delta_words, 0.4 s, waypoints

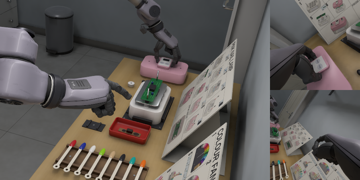R -19 467 636, 44 88 21, 79 -48 38, 0, tips 32 78 95, 26 110 122, 5 41 64, -11 37 59, -27 36 54. L 194 691 1345, 0 100 0, -96 0 28, 46, tips 14 -17 124, 23 -78 125, 5 -78 125, -12 -41 57, -27 -39 52. Base. Camera 759, 5 53 85, 100 -10 0

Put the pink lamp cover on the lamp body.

R right 0t500501500i500500500m500500500r500500500l500500500 L left 4 up 64 near 18 cw 6 close 15t504464489i499519496m500518495r500499498l500500500 B500500500
